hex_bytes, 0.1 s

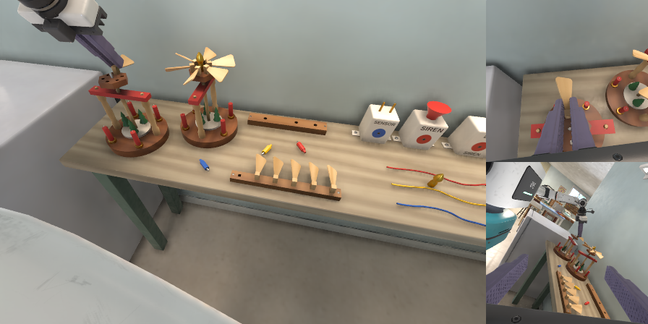R 360 202 41, -87 7 48, 41 -43 80, 128. L -319 244 548, 8 85 52, 99 0 -15, 11. Base. Head 24 49. Camera 466, 0 75 66, 100 0 0

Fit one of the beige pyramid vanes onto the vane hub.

8008008008008008000007FB7E57FC86A803753FEF800800800800800
